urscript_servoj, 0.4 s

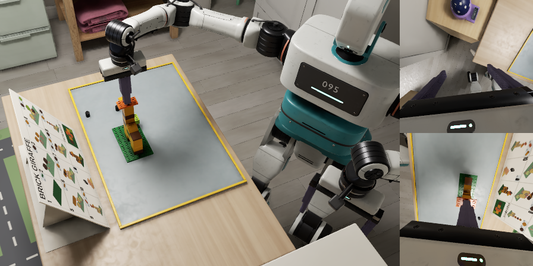R joints 93 77 -75 84 -91 108 -55, 423 -526 208, 0 0 -100, 88 -48 0, 0. L joints 112 36 -90 89 -72 104 -125, 474 181 284, 0 0 -100, 0 -100 0, 128. Torso joints 322. Base. Camera 1082 162 1193, -54 -33 -77, -58 81 6
servoj([1.6230, 1.3445, -1.3155, 1.4612, -1.5939, 1.8812, -0.9564]) # right
rq_move(255) # right
servoj([1.9610, 0.6282, -1.5665, 1.5497, -1.2534, 1.8068, -2.1800]) # left
rq_move(0) # left
set_torso([0.322])
set_base([0.000, 0.000, 0.0000])

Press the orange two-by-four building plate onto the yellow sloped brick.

servoj([1.6325, 1.3364, -1.3069, 1.4526, -1.5965, 1.9017, -0.9572]) # right
rq_move(175) # right
servoj([1.9613, 0.6274, -1.5664, 1.5489, -1.2533, 1.8070, -2.1802]) # left
set_base([0.000, 0.000, -0.0004])
